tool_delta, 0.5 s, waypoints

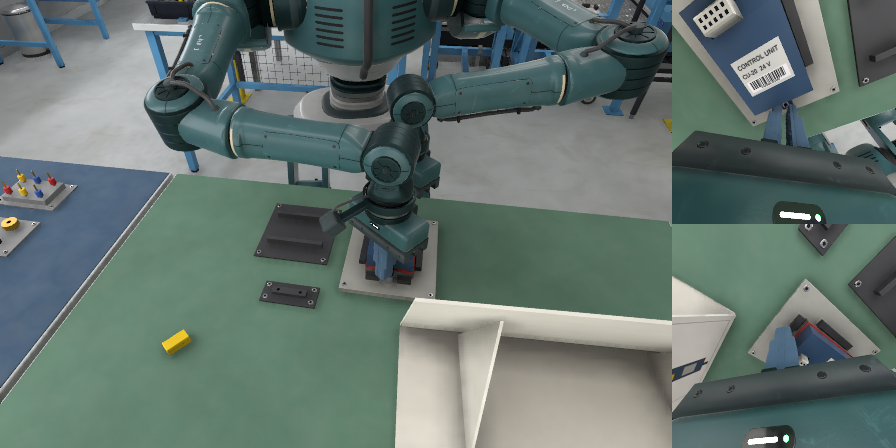R 56 506 435, -1 100 -1, -65 1 76, 0. L 96 507 571, 0 100 1, -64 0 77, 8. Base. Camera 1400, -2 68 73, 100 3 0

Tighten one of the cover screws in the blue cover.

R497498501500499449513 L502503500500501450515 B500500500
